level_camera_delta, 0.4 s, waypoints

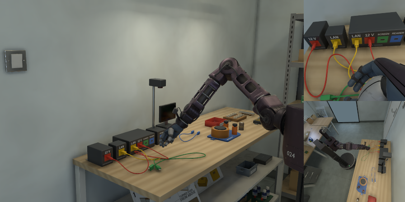R 61 471 1328, -38 71 -59, -53 36 77, 16, tips 13 26 103, 20 55 104, 5 55 104, -8 34 54, -18 33 49. Base. Camera 574, 0 20 98, 100 -1 0

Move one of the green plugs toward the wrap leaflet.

R474526478543462507506t499495501i500502501m500502502r500500501l500500501 B500500500
